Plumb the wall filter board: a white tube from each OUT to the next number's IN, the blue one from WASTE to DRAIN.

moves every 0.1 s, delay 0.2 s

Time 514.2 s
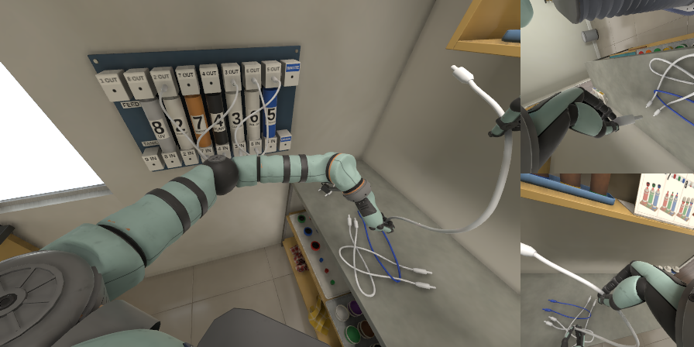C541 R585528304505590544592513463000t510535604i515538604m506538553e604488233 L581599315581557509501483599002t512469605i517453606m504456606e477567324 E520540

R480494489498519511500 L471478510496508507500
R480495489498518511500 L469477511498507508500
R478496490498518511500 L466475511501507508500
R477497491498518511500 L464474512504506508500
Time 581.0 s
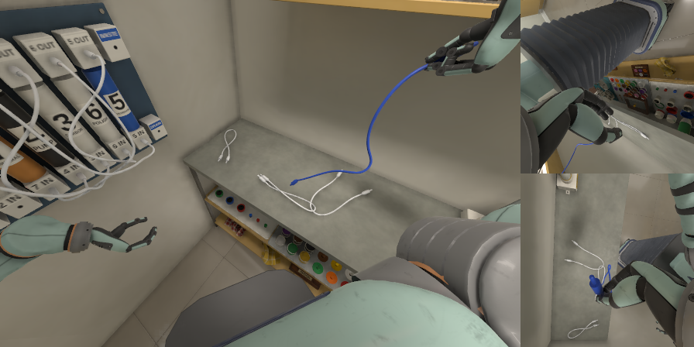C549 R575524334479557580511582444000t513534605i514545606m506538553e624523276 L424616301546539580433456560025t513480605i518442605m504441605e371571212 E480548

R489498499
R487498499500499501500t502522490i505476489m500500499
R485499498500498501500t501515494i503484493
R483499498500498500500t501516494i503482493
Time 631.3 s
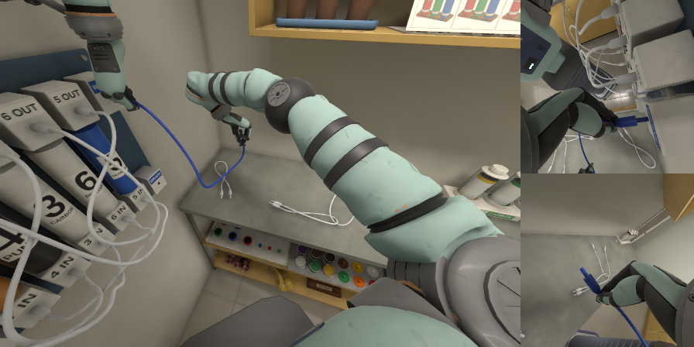C543 R487583375500600496600500505000t513535605i514545606m506538552e515530323 L434535341478579558479439576000t509468605i519458605m503459605e420502267 E476542

Lt505481493m500506497
L494499500t505480492i494513494
hold
Li496514493
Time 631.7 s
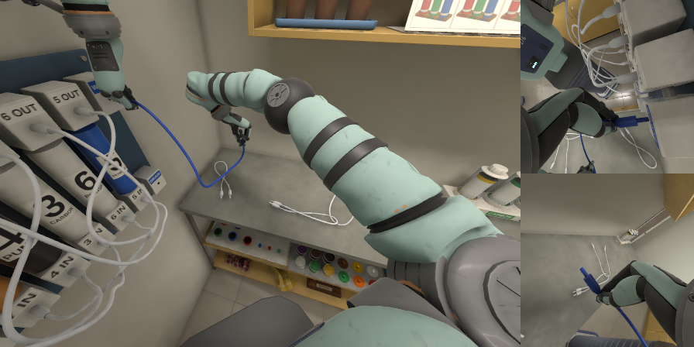C543 R487583375500600496600500505000t513535605i514545606m506538552e515530323 L434535341479579557477439576000t509468604i520459605m504459605e420503268 E476542

hold
L498499498
L503499496
L505499496
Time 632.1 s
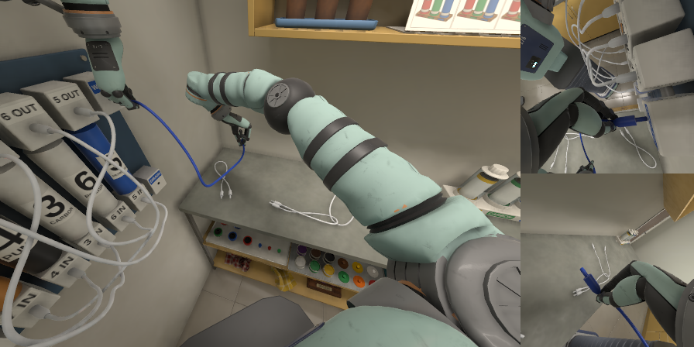C543 R487583375500600496600500505000t513535605i514545606m506538552e515530323 L433535341479579557477439576000t509466604i519457606m503459605e421503268 E476542

L505498496t505486496i497512495m501505498
L505498497t505491497i498509496m501504498
L504498497
Lt505491497
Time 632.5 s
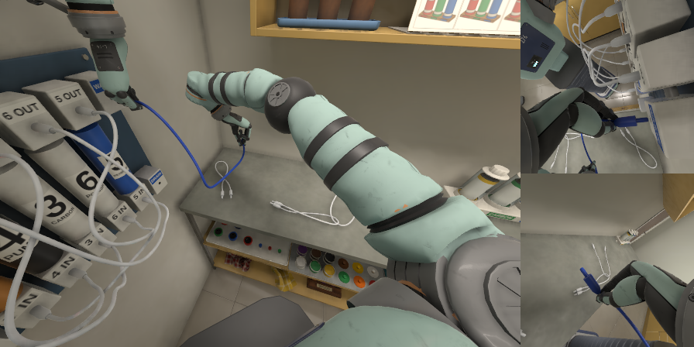C543 R487583375500600496600500505000t513535605i514545606m506538552e516530323 L436535340479579557477439576000t509467604i518457606m503458606e422502267 E476542

L501499498
hold
hold
hold
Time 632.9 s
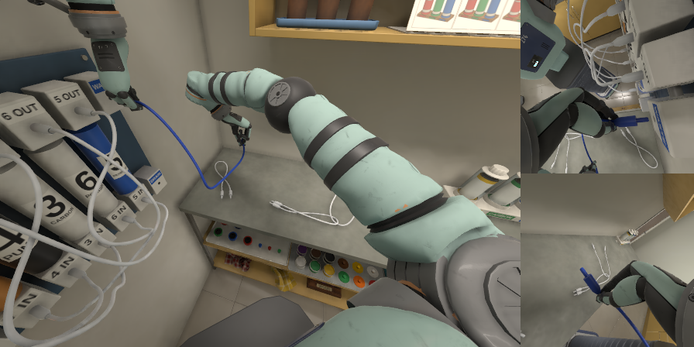C543 R487583375500600496600500505000t513535605i514545606m506538552e516530323 L436535340479579557477439576000t509467604i520457606m504458606e421502267 E476542

L499498499
L497498500
L497499500
L496499500
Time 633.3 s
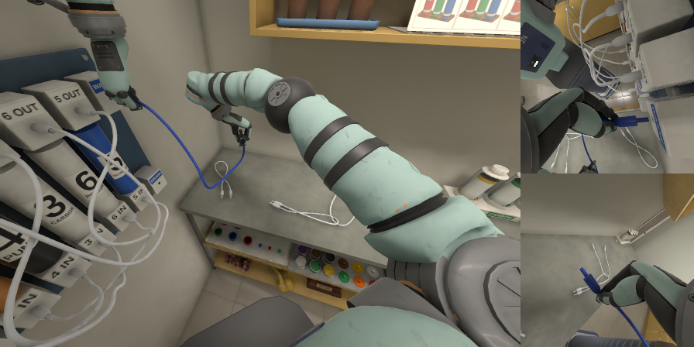C543 R487583375500600496600500505000t513535605i514545606m506538552e516530323 L436535340479579557477439576000t509467604i520457606m504458606e422502267 E476542

L496498500500500499500
L496498499499500498500
L495498499499499498500t504489497i497511496
L494498500500499498500t505487496i496512495m500505497
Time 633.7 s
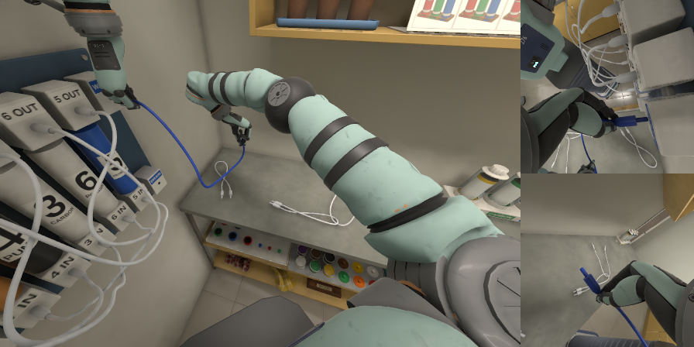C543 R487583375500600496600500505000t513535605i514545606m506538552e516530323 L434535341480580557476440576000t509467604i520457606m504458606e421503268 E476542

Lt505485495i496513495m500506497
L494499500500500499500t506483494i497514494
Lt507482493i501516493m501507497
Lt507481493i500517493
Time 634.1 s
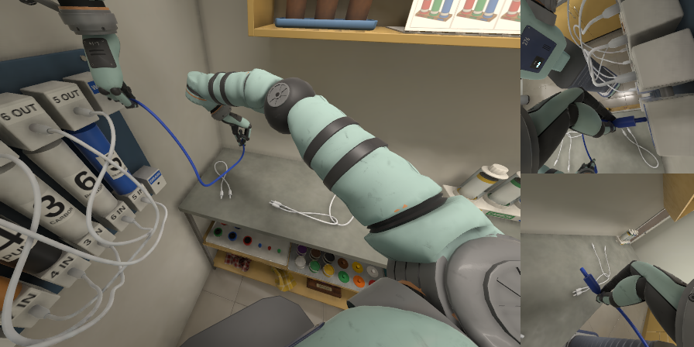C543 R487583375500600496600500505000t513535605i514545606m506538552e515530323 L433535342481580556475441576000t507467604i515457606m503458606e421503268 E476542

hold
Lm500508496
hold
hold
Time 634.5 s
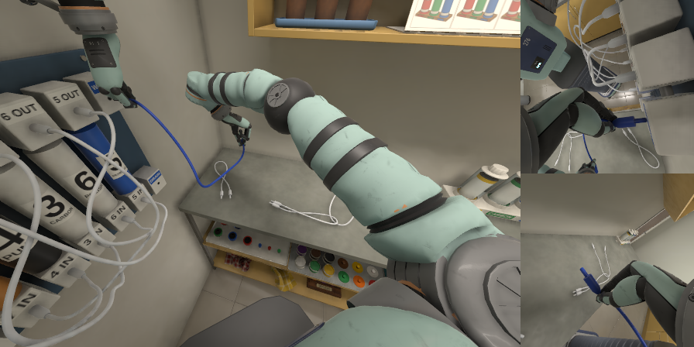C543 R487583375500600496600500505000t513535605i514545606m506538552e515530323 L433535342481581556475441577000t507466604i517457606m505458606e421503268 E476542

hold
L500499497
L504499496
L505499496
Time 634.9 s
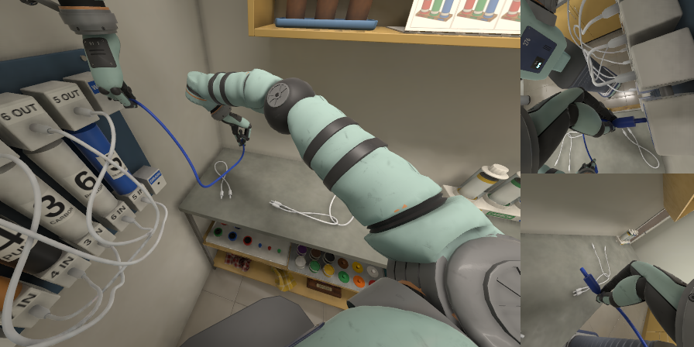C543 R487583375500600496600500505000t513535605i514545606m506538552e515530323 L433535342481581556475441577000t507466604i517457606m504458606e421503268 E476542

L505499496
L505498496
hold
hold
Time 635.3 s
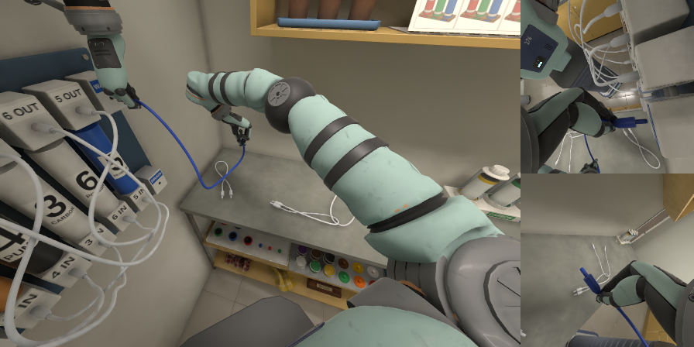C543 R487583375500600496600500505000t513535605i514545606m506538552e516530323 L436535341481581556474441576000t507466604i517458606m504458606e422503267 E476542

hold
hold
hold
hold
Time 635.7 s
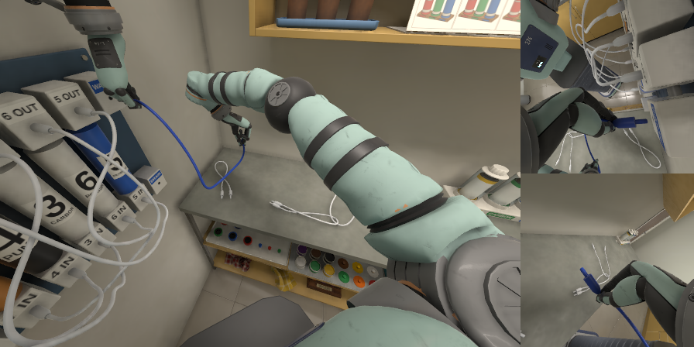C543 R487583375500600496600500505000t513535605i514545606m506538552e516530323 L436535340481581556474441576000t507466604i517458606m504458606e422502267 E476542

E500495
E500483
E500474
E500476
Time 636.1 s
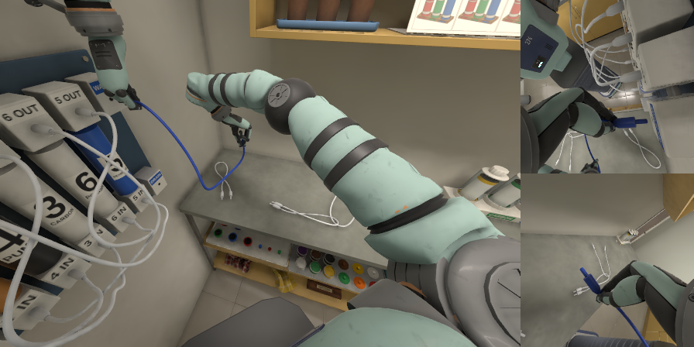C543 R487583375500600496600500505000t513535605i514545606m506538552e516530323 L436535340481581556474441576000t507466604i517458606m504458606e422503267 E476541

hold
hold
hold
hold
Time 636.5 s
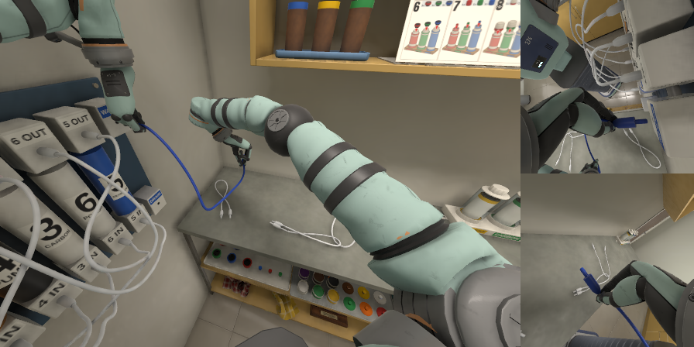C537 R487585374500600496600500505000t513535605i514545606m506538552e516532322 L436537339481581556474441576000t507466604i517458606m504458606e422505266 E476536

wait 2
L501501498502501506500
L502502498504501513500
L502502498504501514500
L502502497503501512500
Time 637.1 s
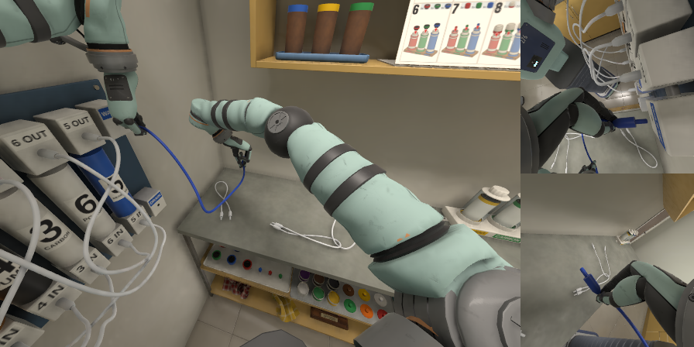C537 R487585374500600496600500505000t513535605i514545606m506538552e516532322 L436538339477578558479438575000t507466604i517458606m504458606e422504266 E476536

L501501498502501508500
L500500498501501504500
L500500498501500502500
hold
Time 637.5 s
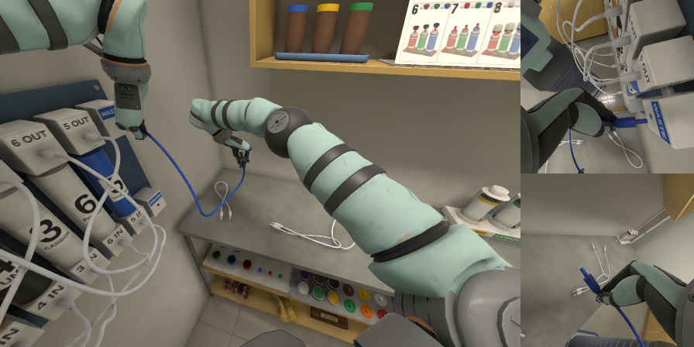C537 R487585374500600496600500505000t513535605i514545606m506538552e516532322 L436539339466571561491432573000t507466604i517458606m504458606e423502265 E476536

hold
hold
L499502498
L498506498
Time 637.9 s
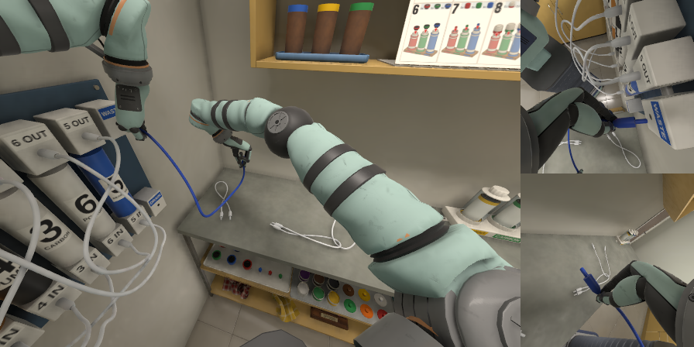C537 R487585374500600496600500505000t513535605i514545606m506538552e516532322 L436539339465570562491432572000t507466604i517458606m504458606e423502265 E476536

L498506498
L497505499
L498503499
hold
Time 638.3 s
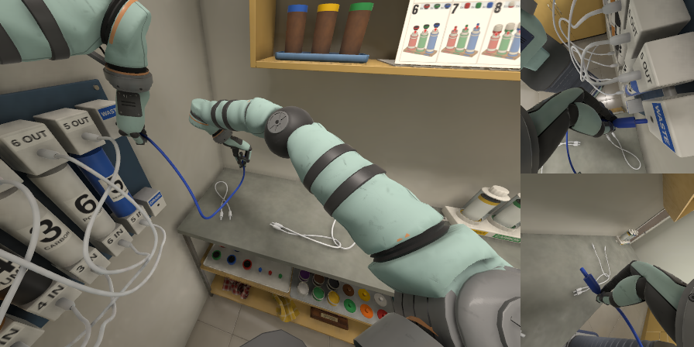C537 R487585374500600496600500505000t513535605i514545606m506538552e516532322 L435541339465570562491432573000t507466604i517458606m504458606e422503265 E476536

L500499498
hold
L501499498
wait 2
L500498498
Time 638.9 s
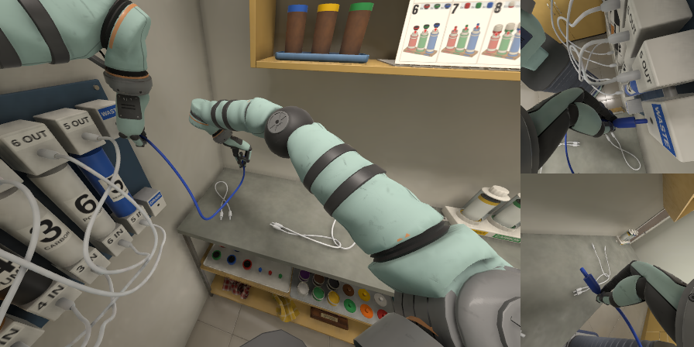C537 R487585374500600496600500505000t513535605i514545606m506538552e516532322 L435542339465570562491432572000t507466604i517458606m504458606e421504265 E476536

hold
L498497499
L497497500
L497496499
L498495499500500499500
L499493499499500497500
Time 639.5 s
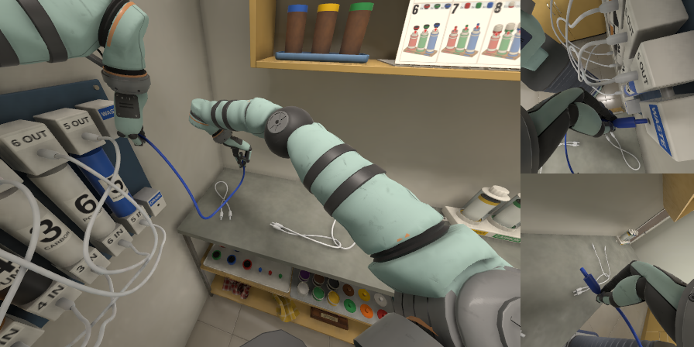C537 R487585374500600496600500505000t513535605i514545606m506538552e516532322 L434542339465570562491432572000t507466604i517458606m504458606e421504265 E476536

L500492499499500496500
L499491499499500496500
L498491499499500495500
L497493500
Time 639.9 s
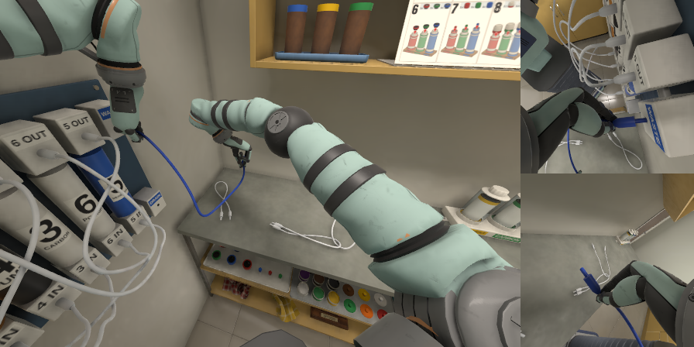C537 R487585374500600496600500505000t513535605i514545606m506538552e516532322 L433540340468572561489433573000t507466604i517457606m504458606e421503265 E476536

L496497500
L496499499500499500500
L495499499
hold
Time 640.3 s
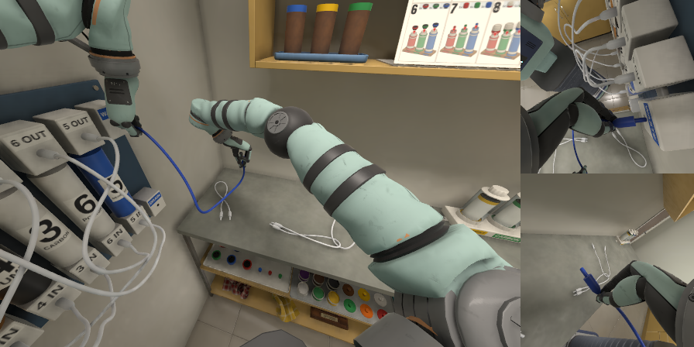C537 R487585374500600496600500505000t513535605i514545606m506538552e515532322 L433538340471574560486434574000t507466604i517457606m504458606e421503265 E476536

hold
L499499498
L502499497500500499500
L504497497498501493500
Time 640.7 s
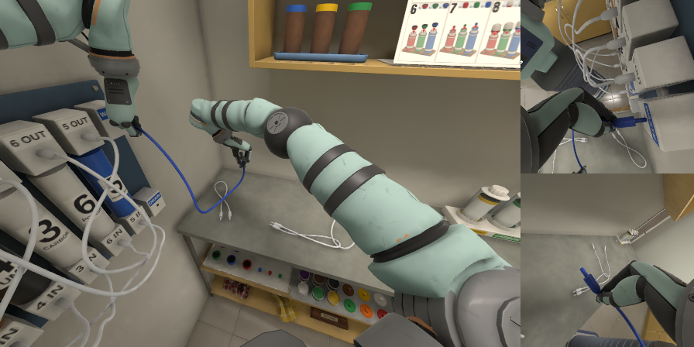C537 R487585374500600496600500505000t513535605i514545606m506538552e515532322 L433538340471575560486435574000t507466604i517457606m504458606e421503265 E476536

L504494497497501489500
L503495497497501491500
L502497497498501494500
L502498498
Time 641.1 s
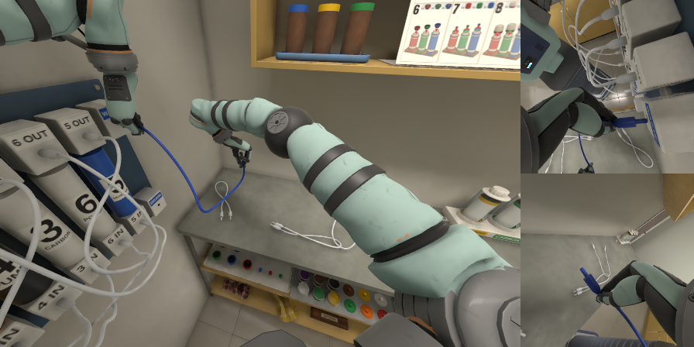C537 R487585374500600496600500505000t513535605i514545606m506538552e516532322 L435537339478578558480438576000t507466604i517458606m504458606e423504265 E476536

L501498498500500498500
hold
hold
hold
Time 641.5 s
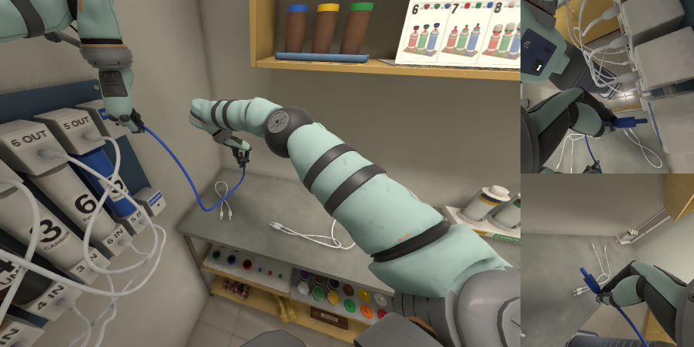C537 R487585374500600496600500505000t513535605i514545606m506538552e516532322 L436536339483581557477441577000t507466604i517458606m504458606e422504266 E476536

hold
L501499498
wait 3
L500503498
L500506498
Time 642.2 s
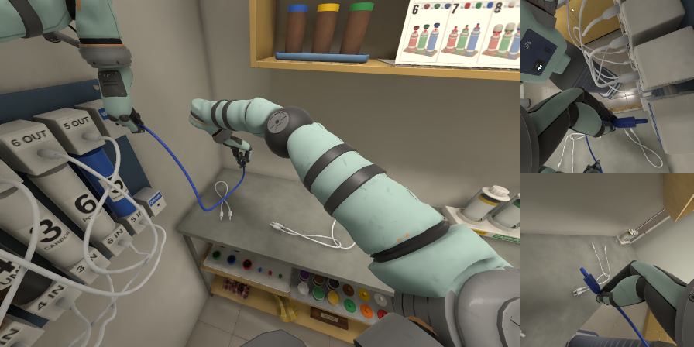C537 R487585374500600496600500505000t513535605i514545606m506538552e516532322 L436536339483581557477441577000t507466604i517458606m504458606e422504266 E476536

L498504498
L497502498
L496500499
L496499500
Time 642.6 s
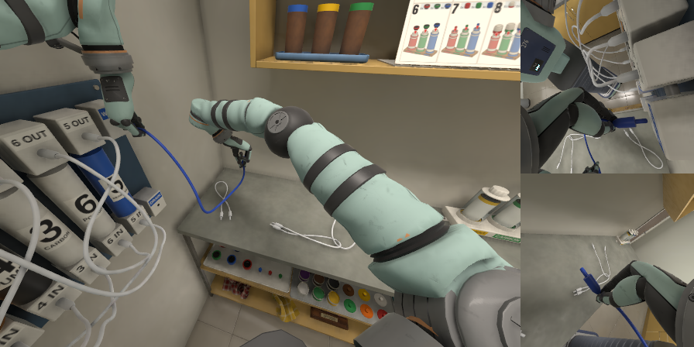C537 R487585374500600496600500505000t513535605i514545606m506538552e516532322 L435538339483581557477441577000t507466604i517458606m504458606e420505266 E476536

L496498500
L495497499
hold
L497498499
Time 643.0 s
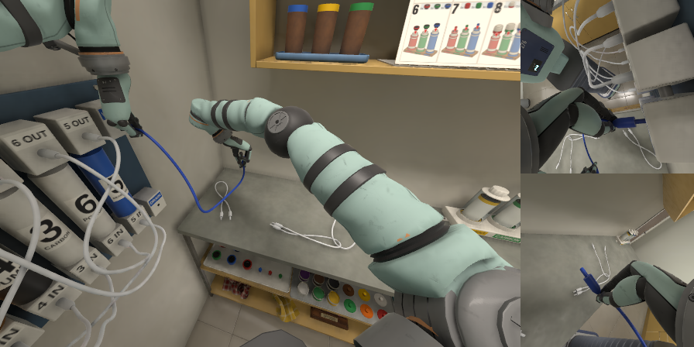C537 R487585374500600496600500505000t513535605i514545606m506538552e516532322 L433539340484581557477441577000t507466604i517458606m504458606e420505266 E476536

hold
hold
L495500499
L494500500500500501500
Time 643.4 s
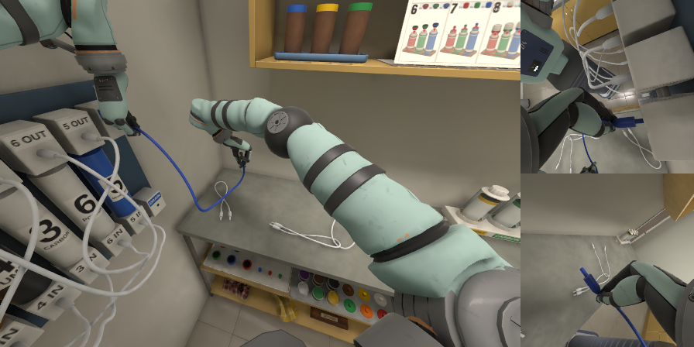C537 R487585374500600496600500505000t513535605i514545606m506538552e515532322 L432538340484581557477441577000t507466604i517457606m504458606e419505266 E476536

L494499500502500507500
L494499499504500513500
L496500499505500516500
L498500498505500517500
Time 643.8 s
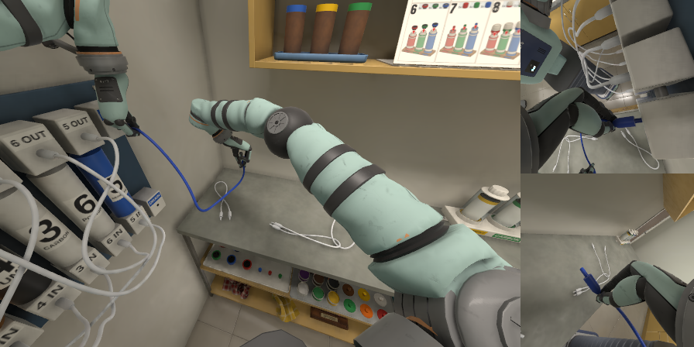C537 R487585374500600496600500505000t513535605i514545606m506538552e515532322 L431538340480579558480439577000t507466604i517457606m504458606e420505266 E476536

L498499498504500513500
L498499499503500507500
L497499499502500503500
L497498499501500502500
